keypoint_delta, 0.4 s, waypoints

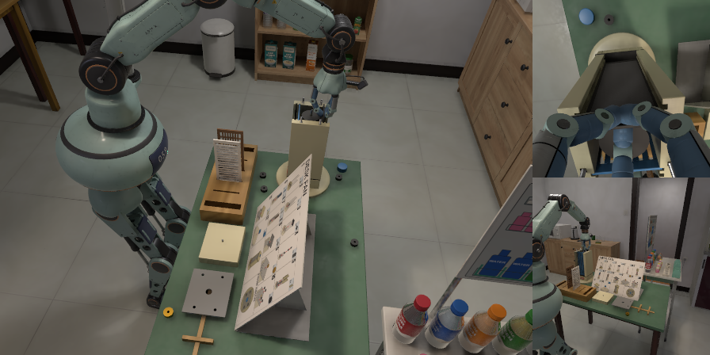R 196 744 1003, -2 100 0, -68 -1 -73, 0, tips 0 -6 145, 6 1 145, -7 6 146. Base. Camera 1041, 2 72 70, 100 -3 0

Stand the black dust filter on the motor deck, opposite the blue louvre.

R500500500504499504497499496t500495500i504502500m496502500 B500500500
